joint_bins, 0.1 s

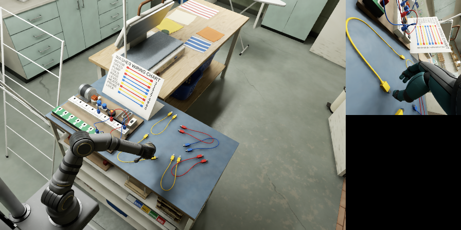R joints -5 34 -39 98 -103 -49 52, 550 -151 972, 24 -24 -94, 71 70 0, 30, tips 13 18 104, 18 60 105, 4 60 105. Torso joints 574. Base. Camera -130 -549 2156, 62 28 -73, 53 -84 12

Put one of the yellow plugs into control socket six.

131 133 131 128 134 130 122 94 128 128 128 128 128 128 128 128 128 128 128 128 128
